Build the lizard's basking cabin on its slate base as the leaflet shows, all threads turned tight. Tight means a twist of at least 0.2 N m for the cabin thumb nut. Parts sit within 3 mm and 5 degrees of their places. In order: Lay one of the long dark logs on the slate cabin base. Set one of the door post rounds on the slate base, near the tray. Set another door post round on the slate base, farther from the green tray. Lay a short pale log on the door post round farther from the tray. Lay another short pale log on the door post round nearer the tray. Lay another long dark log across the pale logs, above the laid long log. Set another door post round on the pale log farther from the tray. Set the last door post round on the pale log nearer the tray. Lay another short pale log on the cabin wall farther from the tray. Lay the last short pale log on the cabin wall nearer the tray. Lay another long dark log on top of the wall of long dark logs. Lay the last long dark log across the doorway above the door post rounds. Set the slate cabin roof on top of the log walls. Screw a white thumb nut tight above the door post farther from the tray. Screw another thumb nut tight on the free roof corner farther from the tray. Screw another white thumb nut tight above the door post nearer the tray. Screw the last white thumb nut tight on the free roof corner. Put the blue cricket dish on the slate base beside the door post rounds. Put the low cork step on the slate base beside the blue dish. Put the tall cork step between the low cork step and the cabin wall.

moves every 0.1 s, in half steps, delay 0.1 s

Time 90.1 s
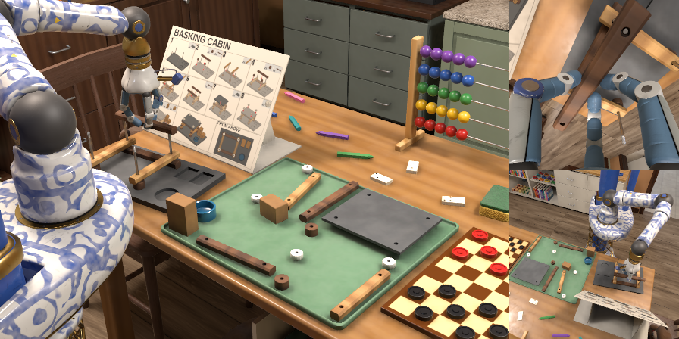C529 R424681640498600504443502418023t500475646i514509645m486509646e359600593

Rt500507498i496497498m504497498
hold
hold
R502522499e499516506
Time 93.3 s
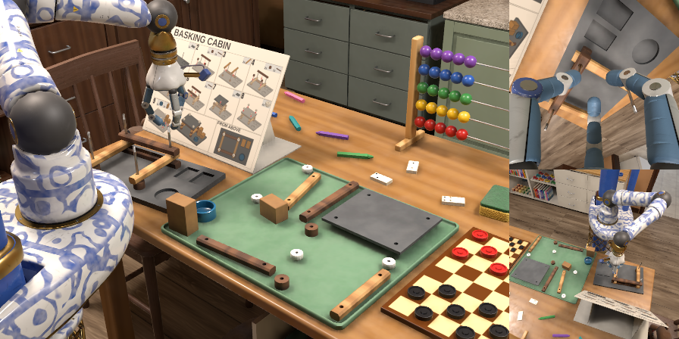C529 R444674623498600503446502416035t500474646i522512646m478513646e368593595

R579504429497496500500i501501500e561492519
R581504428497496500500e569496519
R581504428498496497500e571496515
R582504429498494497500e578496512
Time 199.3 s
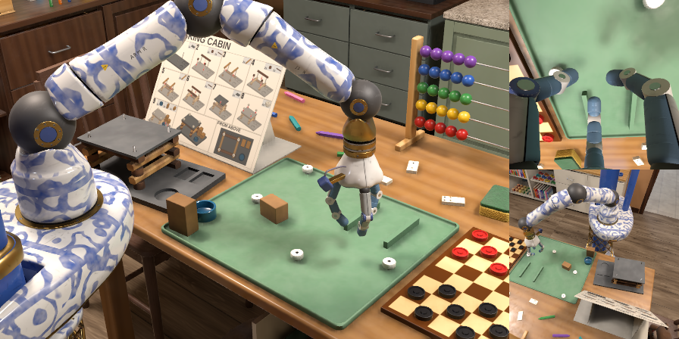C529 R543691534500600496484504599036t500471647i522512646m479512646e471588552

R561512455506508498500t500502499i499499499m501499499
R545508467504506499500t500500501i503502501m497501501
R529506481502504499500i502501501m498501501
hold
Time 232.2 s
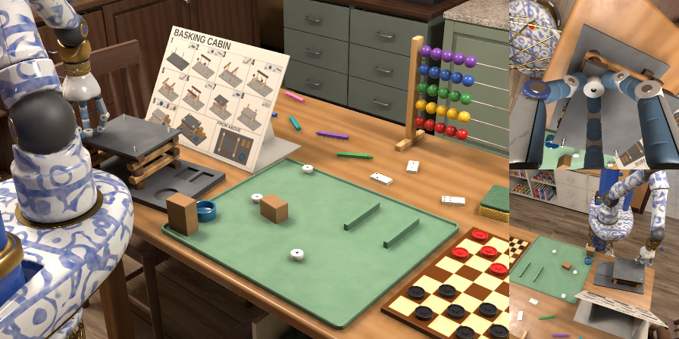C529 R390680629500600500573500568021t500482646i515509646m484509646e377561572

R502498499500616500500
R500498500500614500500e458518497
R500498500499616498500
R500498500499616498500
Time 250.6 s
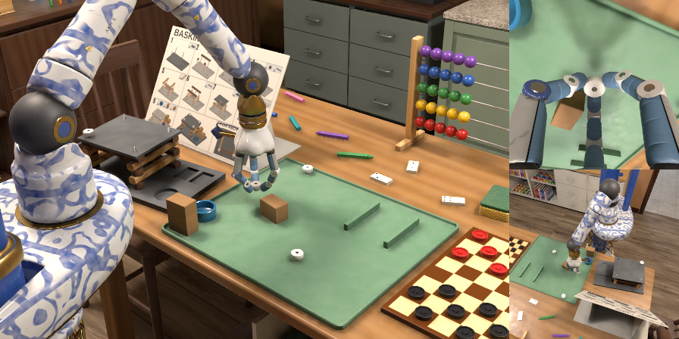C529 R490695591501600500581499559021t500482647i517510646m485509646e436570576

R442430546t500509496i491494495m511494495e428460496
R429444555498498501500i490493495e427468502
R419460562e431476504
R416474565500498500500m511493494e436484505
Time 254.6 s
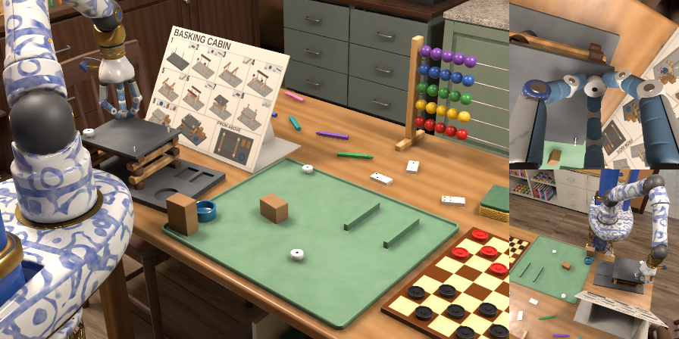C529 R408680653503600501577497564021t500482647i517509646m485509647e385573588

R500502500500578500500e470518507
R500502500500594500500
R500502500500602500500m510493495
R500502500500604500500
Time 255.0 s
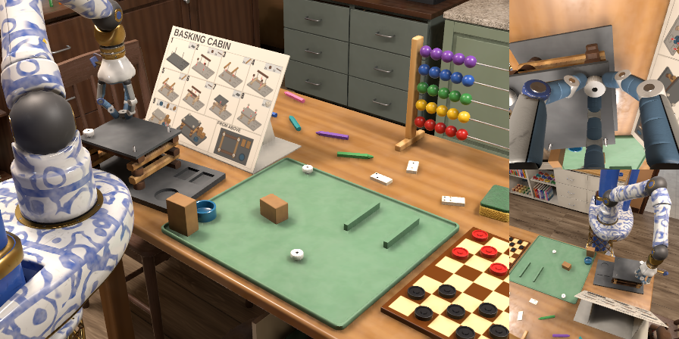C529 R408680653502600500598498519021t500482646i517509646m485509647e380576589

R500502500500604500500
R500502500500606500500
R500502500500604500500
R501502502500606500500e473526507
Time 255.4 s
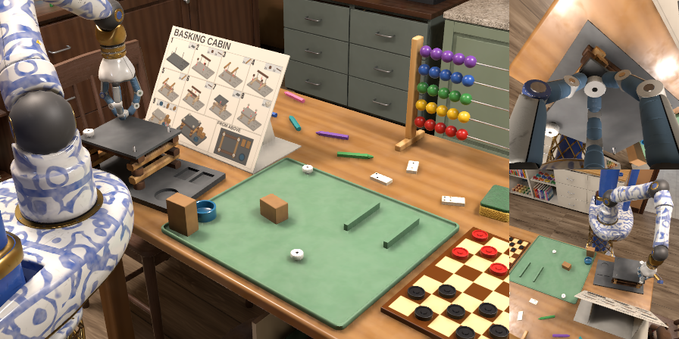C529 R407680653501600498585498447021t500482646i517509646m485509647e375579590

R500502500500606500500
R500502500500606500500
R501502502498606501500
R501502502498602501500t500506497i492496496m508495496
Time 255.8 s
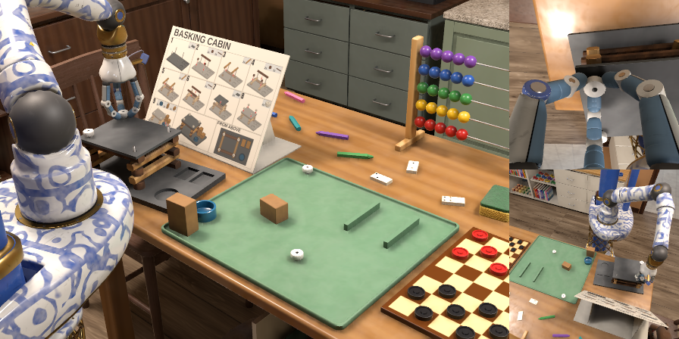C529 R407680654499600498516498401021t500482646i517509646m485509647e369585591

R500502500500590500500t500502499i497498499m503498499
R500500500500570500500t500499500i501500500m499500500e481518501
R502500499500538497500t500499500
R502498499502506496500t500498500i501501500m498501500
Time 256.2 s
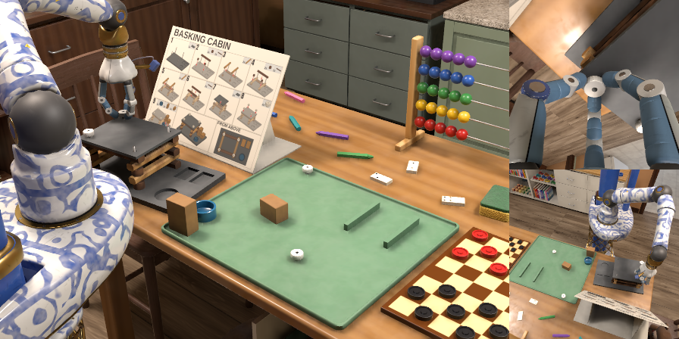C529 R408680654498600499463498407023t500481646i518509646m484510647e367587592

R502498499502472496500t500498500i502501500
R502498499502444499500t500497500i503502500m498501500
R500500500502414499500t500498500i501501500
R502500499500392500500m498501500
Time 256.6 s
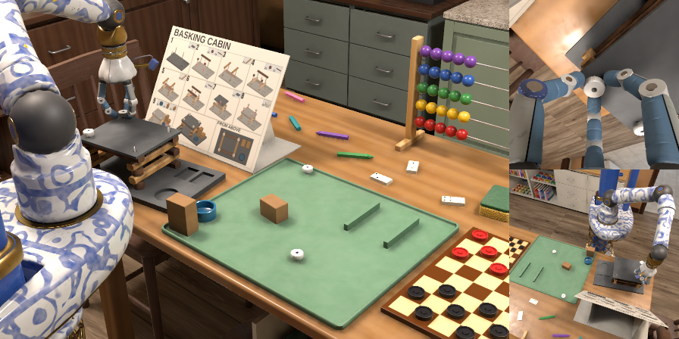C529 R408680654500600500478500402027t500478646i520511646m482511647e366586591

R500498500500382500500
R500498500500380500500e526478495
R499500498500380500500
R500500500500378500500
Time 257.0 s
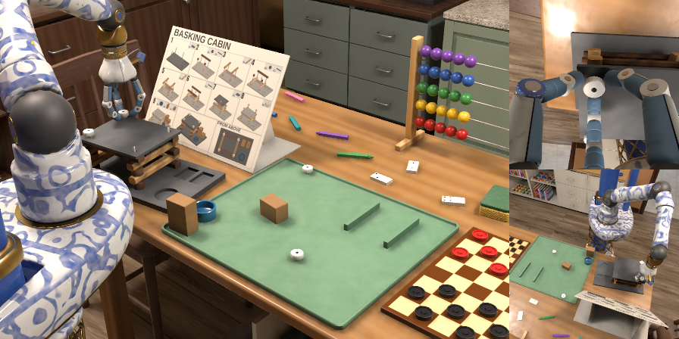C529 R408680654500600500556500417030t500477646i520511646m480511647e372581590

R501498502500380500500
R500498500500378500500t500499500
R500498500500378500500e530482497
R500498500500380500500
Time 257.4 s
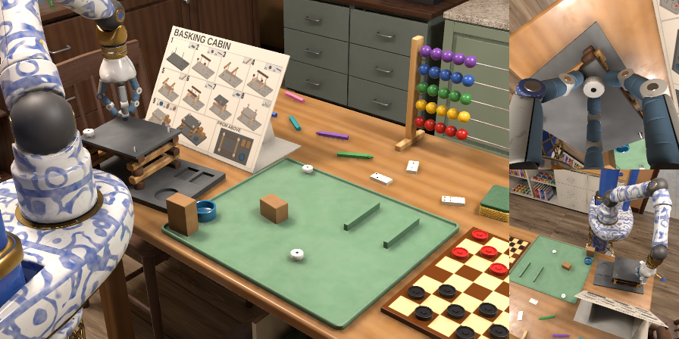C529 R408680654500600500600500491030t500477646i520511646m480512647e379576589

R500500500500380500500
R500500500498378501500
R502500499498378501500
R500500500500380500500
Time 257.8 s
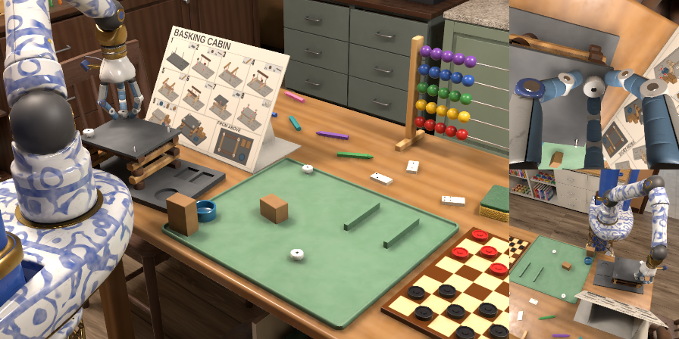C529 R408680654500600500570500571030t500476647i520511646m480512647e386573588

R500500500500380500500e529490496
R500498500500382500500
R500498500500380500500
R502500499500378500500
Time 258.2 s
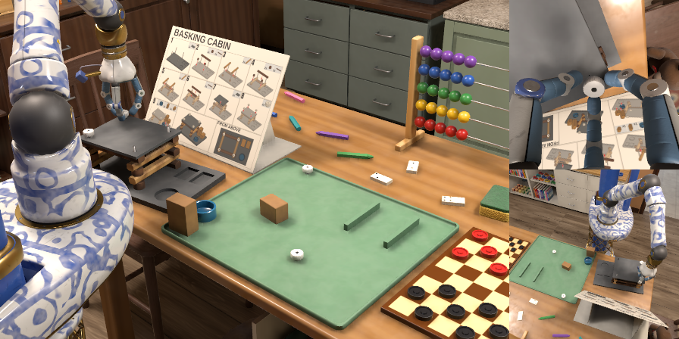C529 R408680654500600501491500600031t500476647i520511646m480512647e393571588

R500500500500380500500
R500500500500380500500
R500498500500380500500e529498499
R500498500500380500500
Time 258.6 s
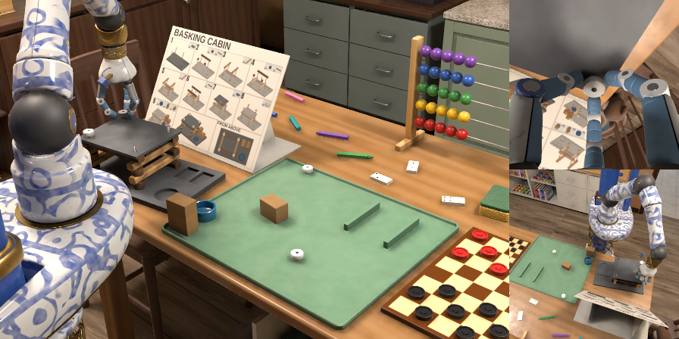C529 R408680654500600501418500557031t500476647i520511646m480512647e401570587

R500500500500380500500
R502500499499380498500
R502500499499380498500
R499500498500380500500
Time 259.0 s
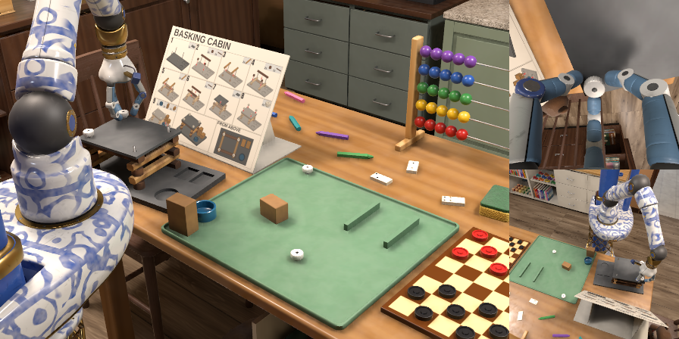C529 R408680654500600501404500473031t500476647i520511646m480512647e408570587

R500500500500380500500
R500500500500384500500
R500500500500400500500e524506499
R500500500500424500500t500503500i498499500m504498499
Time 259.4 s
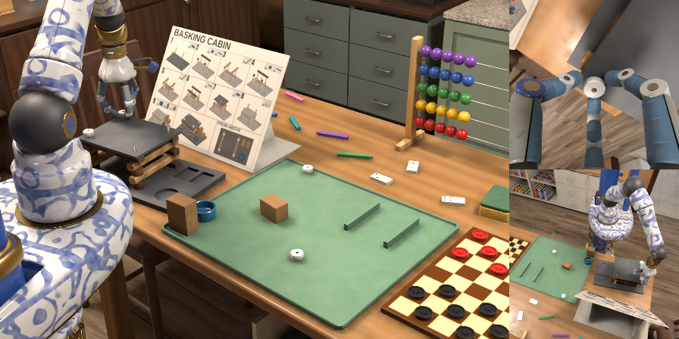C529 R408680654500600501459501409031t500476647i520511646m480512647e415571587

R500500500500454500500t500505500i496498500m505497499e523506498
R500498500500480500500
R502498499500494500500t500505500i496498500m504497500
Rt500501500i499500500m502499500
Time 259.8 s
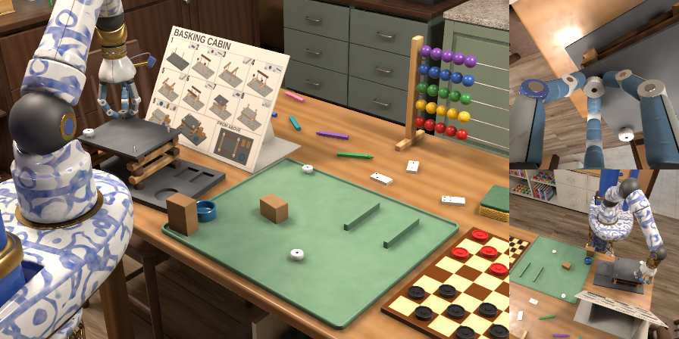C529 R408680654500600501496501400024t500480647i517510647m483510647e419572586

R500500500t500504498i495497497m506497497
Rt500506497i492495496m509496495
R500500500500504500500
R500498500500526500500
R500498500501552502500
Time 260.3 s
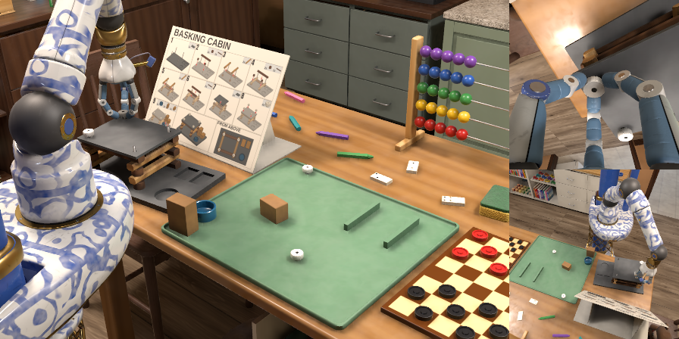C529 R408680654500600501494501400021t500481646i516509646m484509646e419572586

R500498500501580502500m508495496
R500498500500602500500
R500500500500612500500t500507497i491497496m508494496
R500500500500614500500i489496495m509493495
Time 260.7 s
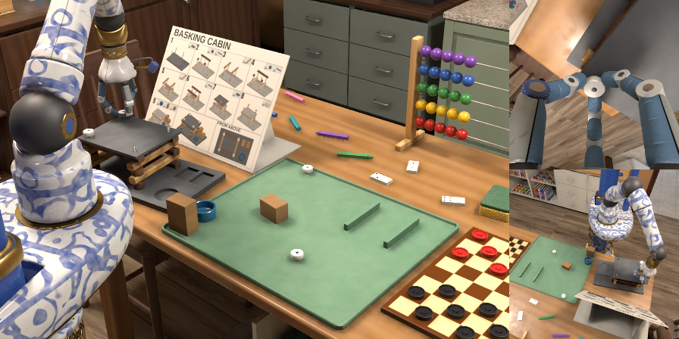C529 R407680654500600501437501422021t500481646i517508646m485510646e414570587

R502498499500614500500t500508497
R500498500500614500500
R500498500500616500500m510493495
R500498500500614500500
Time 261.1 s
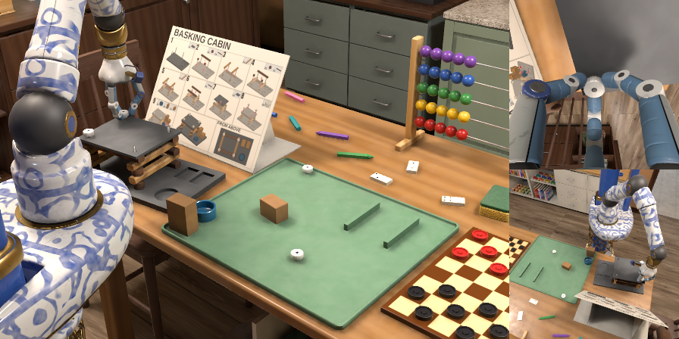C529 R408680654500600501401500484021t500482646i516509646m484509646e409570587

R500500500500614500500
R500500500500614500500
R500498500500612500500e462502503
R500498500500614500500
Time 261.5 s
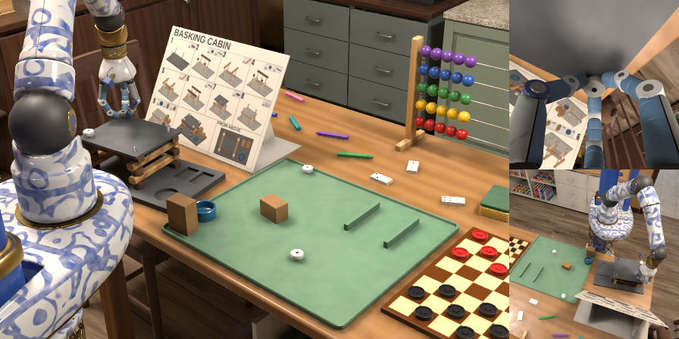C529 R408680654500600501422500562021t500482646i516509646m485509646e402570587

R500500500500614500500
R500500500501614502500
R500498500500614500500t500508496i489497495m509492495
R500498500500614500500
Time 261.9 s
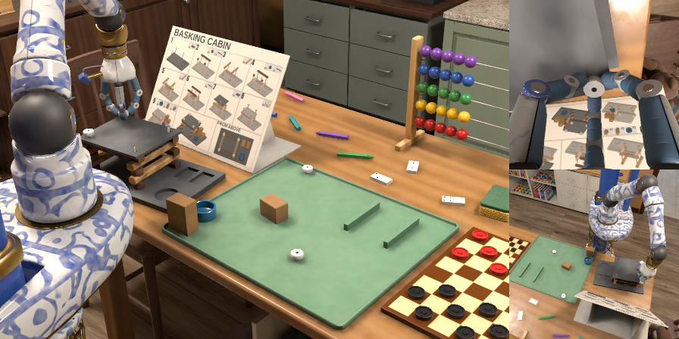C529 R408680654500600500494500600021t500482646i516509646m485509646e395571588

R500500500500614500500
R502498499500614500500e461510501
R500498500500614500500
R500500500502614499500
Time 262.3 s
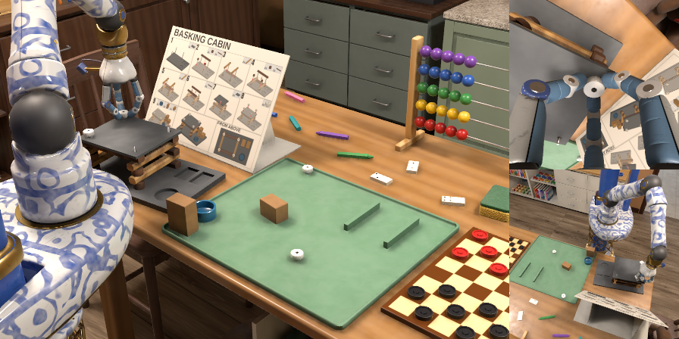C529 R408680654500600500569500573021t500482646i516509646m484509646e388572588

R502498499502614499500
R500498500500614500500
R500500500500614500500
R500498500500614500500
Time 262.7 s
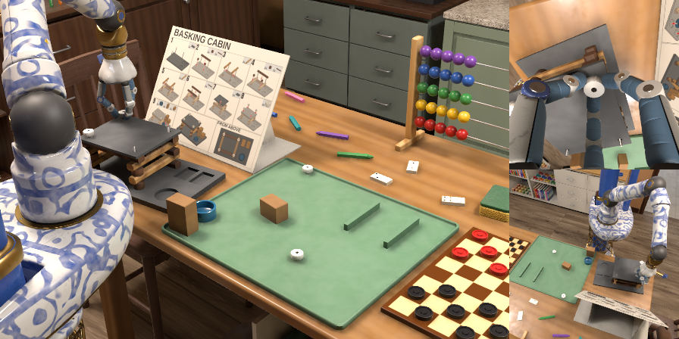C529 R408680654500600500599500487021t500482646i516509646m484509646e380576589

R500498500500614500500e464522505
R500498500500614500500
R500500500500614500500
R502500499500614500500
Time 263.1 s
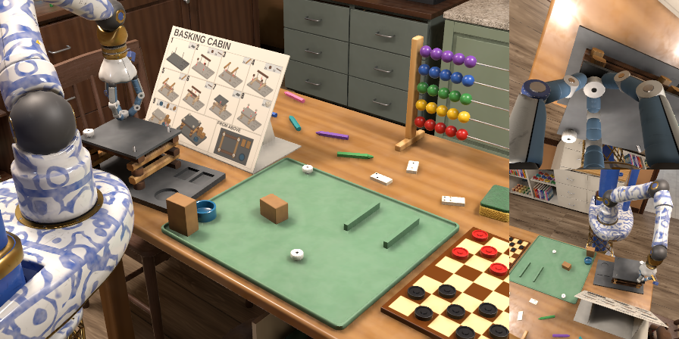C529 R408680654500600500566500425021t500482646i516510646m484509647e374579590

R502498499500614500500
R500498500499610498500t500506498i493496497m508495496
R500498500499594498500t500502499i498499499m503498499
R500500500500572500500t500499500i500501500m499500500e480520503
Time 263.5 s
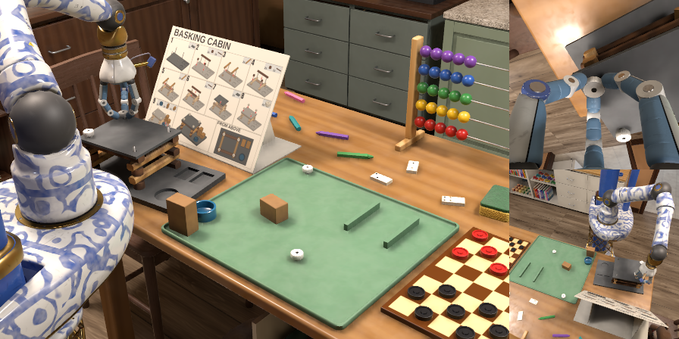C529 R408680654500600500490500401021t500482646i516510646m484509647e369584590

R502500499500538500500t500499500i500501500m499500500
R500500500500504500500t500498500i501501500m498500500
R500500500500470500500t500498500i502502500m498501500
R500500500500444500500
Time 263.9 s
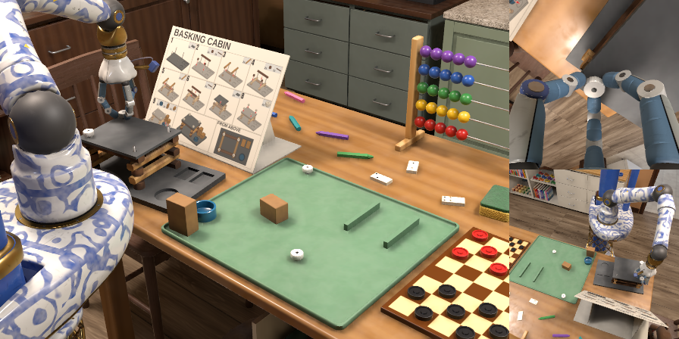C529 R408680654500600500460500409025t500480646i517510646m482510647e367586591

R500498500500414500500i501501500m498501500
R500498500500392500500t500499500i501500500
R502498499500380500500t500499500i501500500
R500500500500380500500t500499500i501500500m500501500e526478495
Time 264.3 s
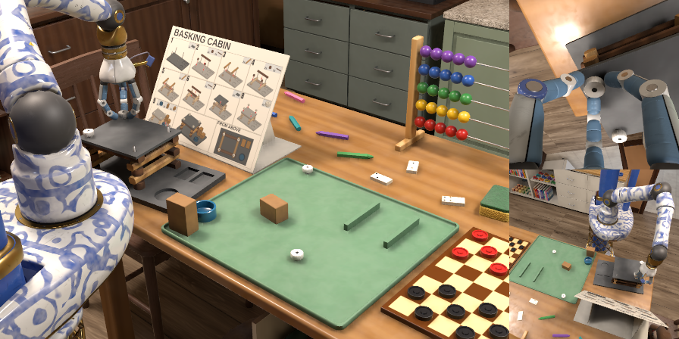C529 R408680654500600500516500401028t500478646i519512646m480511647e371582590

R500500500500378500500t500499500i501500500
R500498500500380500500
R502498499500380500500
R502500499500380500500
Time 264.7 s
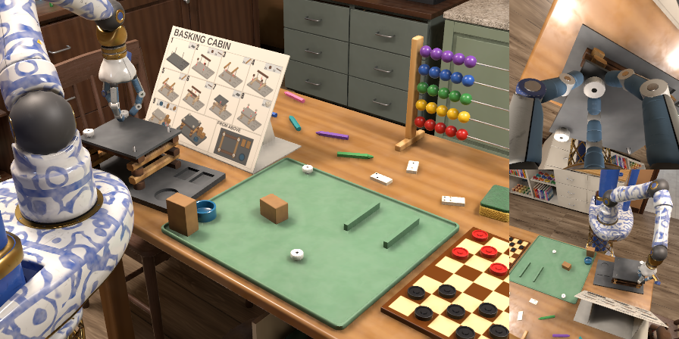C529 R408680654500600500586500450030t500477646i520512646m480512647e377578589

R500500500500380500500e530484497
R500498500500380500500
R500498500500380500500
R500500500498378501500
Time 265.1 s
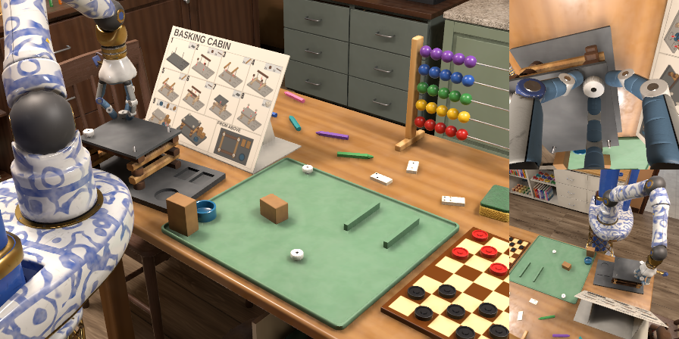C529 R408680654501600501594499534030t500477646i520512646m480512647e384574589

R500500500498380501500
R500500500500380500500
R500498500500380500500e529492496
R500498500500380500500
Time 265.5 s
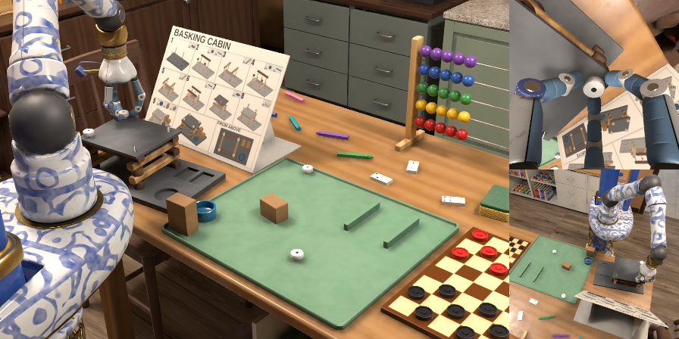C529 R408680654500600500534500594030t500477646i520512646m480512647e392571588

R500500500500380500500
R502500499500378500500
R500498500498378501500
R500498500498380501500
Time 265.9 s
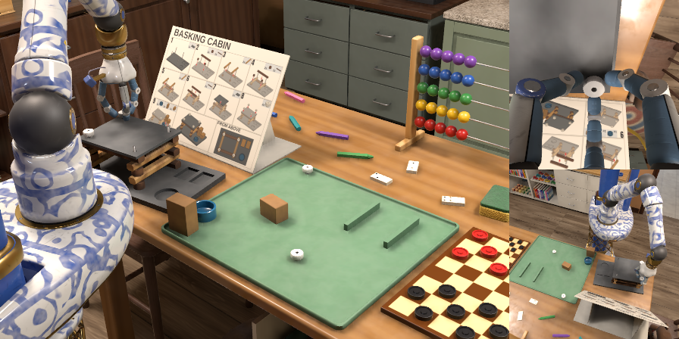C529 R408680654500600501449499586030t500477646i520512646m480512647e399570587

R500500500500382500500
R500500500500380500500e526500498
R500500500500378500500
R499500498500380500500
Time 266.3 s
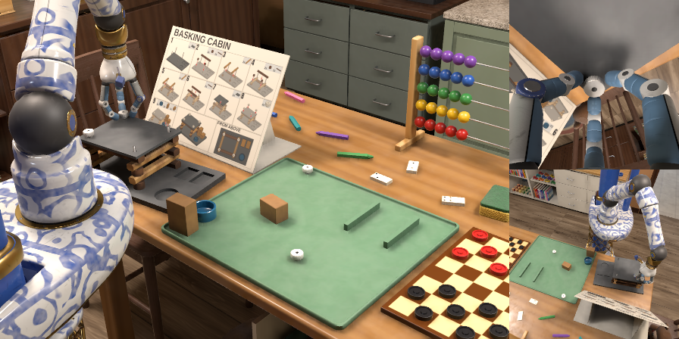C529 R408680654500600500401500516030t500477646i520512646m480512647e406570587

R502500499500380500500
R500500500500380500500
R500500500500380500500
R500500500500384500500
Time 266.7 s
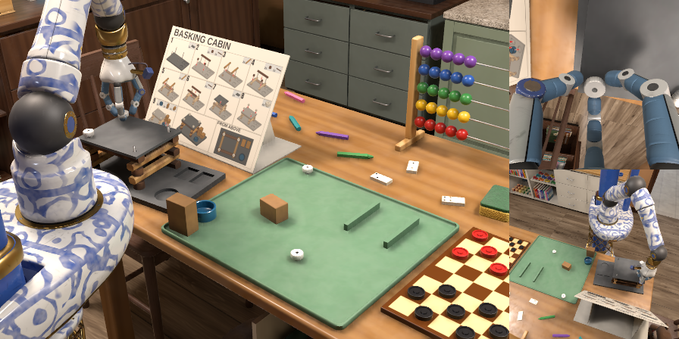C529 R408680654500600500432500427030t500477646i520512646m480512647e415571587

R500500500500400500500
R500498500500424500500t500502500i498499500m503498499
R499498498501454502500t500505500i496498500m505497499
R499500498501478502500m505497500
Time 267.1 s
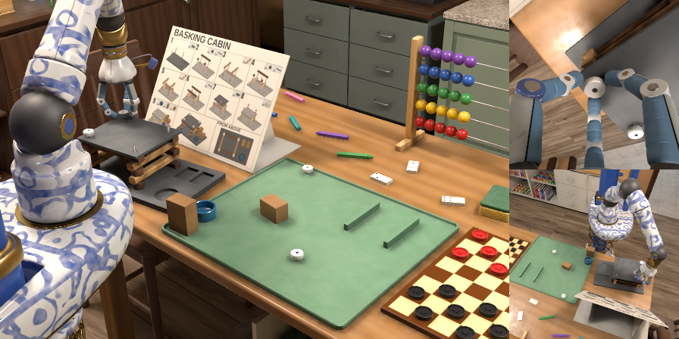C529 R408680654500600500487500401029t500477646i520511646m481512647e419572587

Rt500505500i496498500m504497500
Rt500501500i499499500m501499500
Rt500503498i495497497m505497497
Rt500507497i491494495m509495495
Rt500509496i489494494m511494494
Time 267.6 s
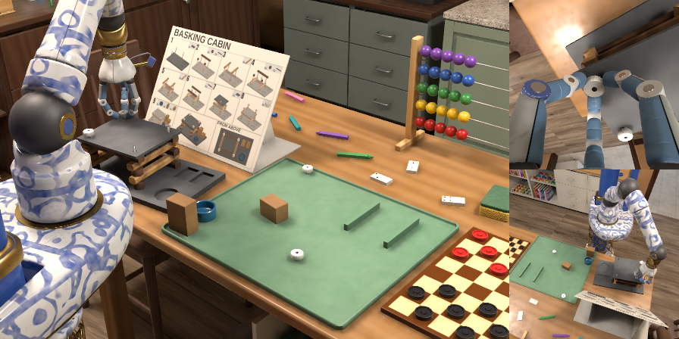C529 R407680654500600501496501400021t500482646i516509646m484509646e421572586

hold
R502500499500514500500t500505498i493496497m507496497
R502498499500538500500
R500498500500566500500
R500500500500592500500i493497497e465492503
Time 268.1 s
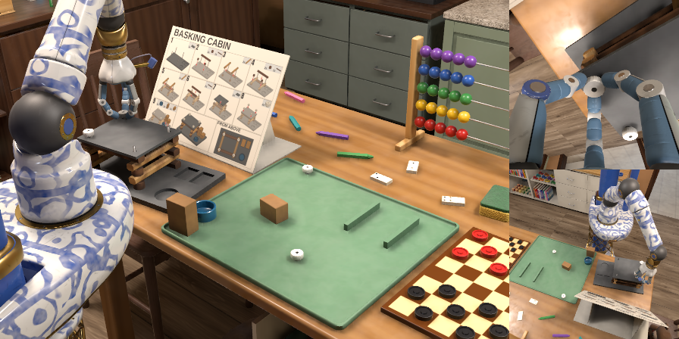C529 R407680654500600501484501401021t500482646i516509646m484509646e420572586

R500500500500610500500t500506497i492496496m508495496
R500500500500614500500t500507497i491496496m509494495
R500500500500614500500t500508496i489495495m510493494
R500500500500614500500m510493495
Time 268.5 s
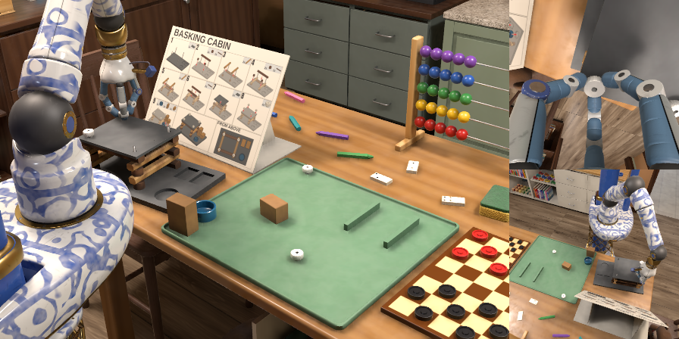C529 R407680654500600501422500437021t500482646i516509646m485509646e413570587

R500498500498614501500
R502498499498614501500t500508497m510494495
R500500500500614500500
R500500500499614498500
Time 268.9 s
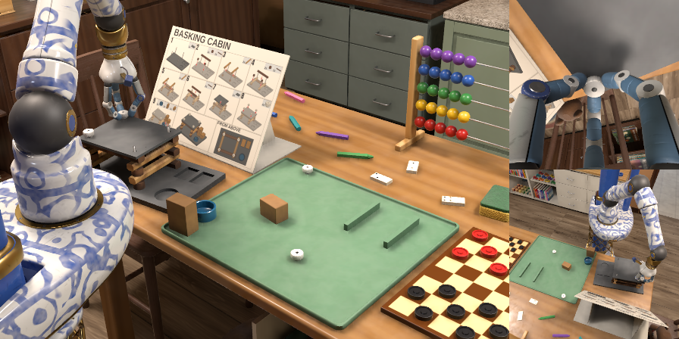C529 R408680654500600501403499526021t500482646i516509646m485509646e405570587

R500498500500614500500e460502503
R500500500500612500500
R500500500500614500500
R500500500500614500500
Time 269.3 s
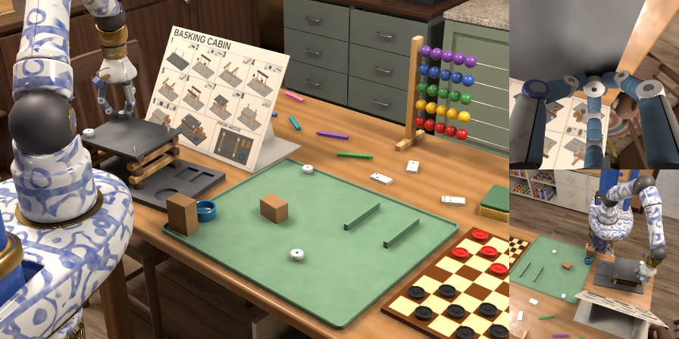C529 R408680654500600501444500583021t500482646i516509646m485509646e399570588

R500500500500614500500
R500500500500614500500
R500500500500614500500
R500500500500614500500
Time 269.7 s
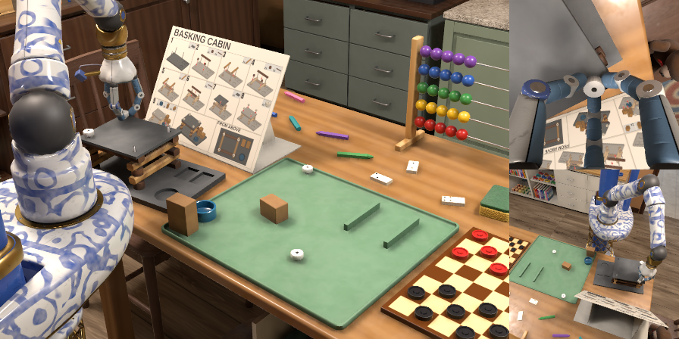C529 R408680654500600500524500597021t500482646i516509646m485509646e393571588

R500500500500614500500e462512503
R500500500500614500500
R500500500500614500500
R500500500500614500500
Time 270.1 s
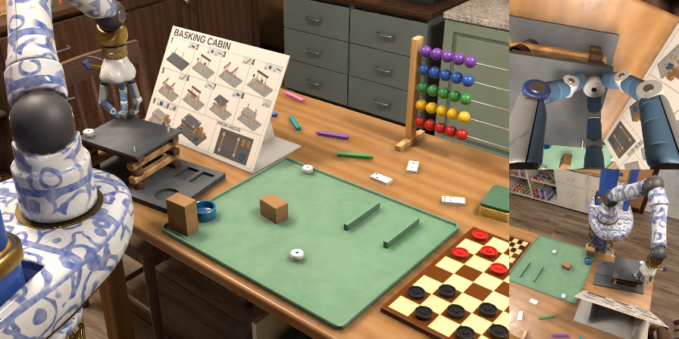C529 R408680654500600500588500547021t500482646i516509646m484509646e385574589

R500500500502614499500
R500500500502614499500
R500500500500614500500e464522505
R500500500500614500500
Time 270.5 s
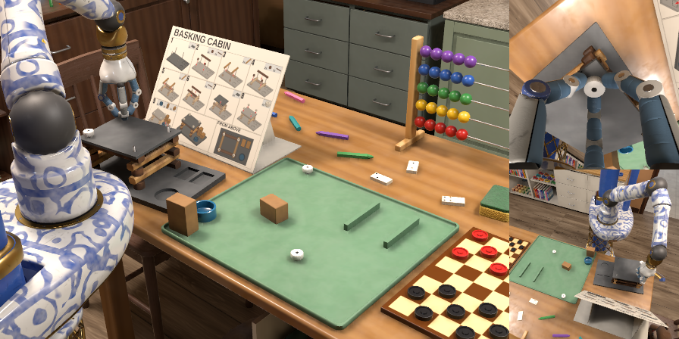C529 R408680654500600501595500467020t500482646i516509646m484509646e379576589

R500500500500614500500
R502500499500614500500
R500500500500614500500
R500500500499614498500
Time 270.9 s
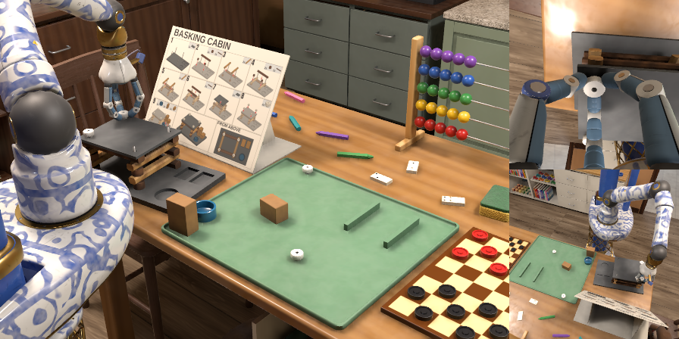C529 R408680654500600501539501408020t500482646i516509646m484509646e372581590

R502498499500604500500t500504498i495498498m505496498e472528506
R502500499500586500500t500499500i499500500m500499500
R500500500500554500500i501500500m499500500
Rt500499500i501501500m499501500
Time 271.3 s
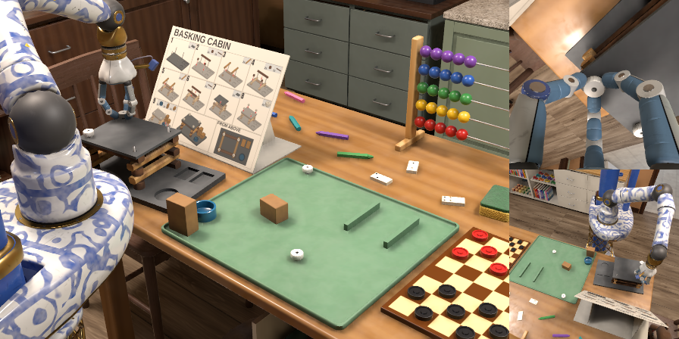C529 R408680654500600501467501406022t500481646i516510646m484509647e367586591

R500500500500486500500t500498500i502501500m498501500
R502500499500456500500t500498500i502502500m498501500
R502500499500426500500t500498500
R500498500500400500500i501501500m498501500
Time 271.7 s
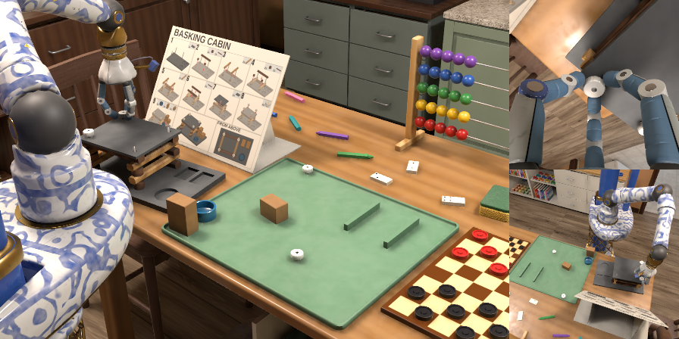C529 R408680654500600500471501404027t500479647i519510646m482510647e367585591

R500498500500384500500t500499500
R500498500500380500500t500499500e526480498
R500500500500380500500i501500500
R500500500500380500500
